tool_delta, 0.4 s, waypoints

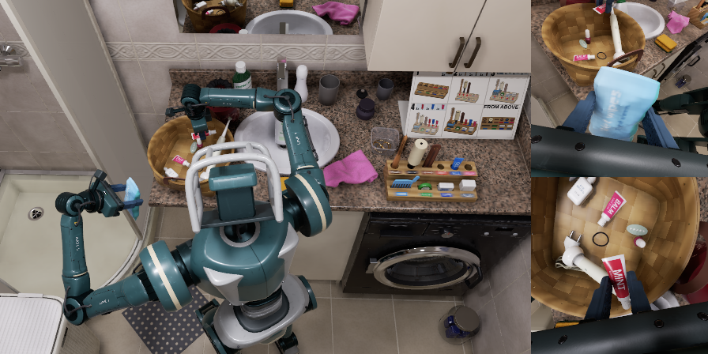R -248 1279 1008, 1 100 8, -28 -8 96, 23. L -439 1240 736, 60 62 50, 64 0 -77, 61. Base. Camera 2327, -2 84 54, 100 2 0

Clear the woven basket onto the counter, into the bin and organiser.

R483484473489536532496 L500500500500500500498 B500500500
